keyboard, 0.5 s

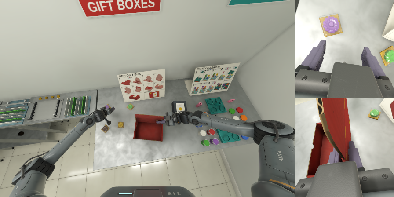R 83 773 157, -85 53 1, 1 0 100, 19. L -354 862 269, -5 87 49, 94 -12 31, 82. Base. Head 0 66. Camera 1807, 0 91 41, 100 0 0

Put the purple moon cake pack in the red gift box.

R> x1 L> a34 f19 w28 k6 q22 j4
